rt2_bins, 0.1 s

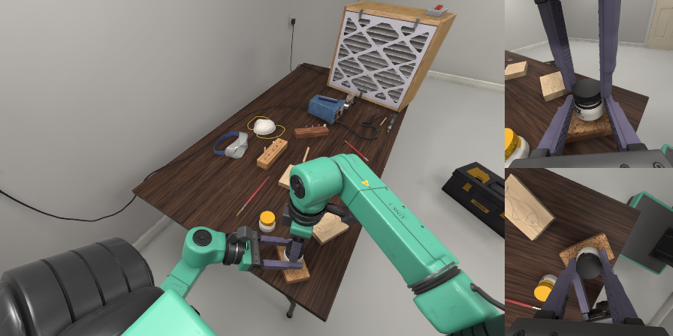R 386 147 88, 0 0 -100, -93 -37 0, 40. L 387 146 54, 66 -68 -31, -72 -70 0, 45. Camera 116 54 606, 55 46 -70, 64 -77 0

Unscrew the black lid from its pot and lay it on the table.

0 128 128 128 128 128 169 254 128 128 128 128 128 128 143
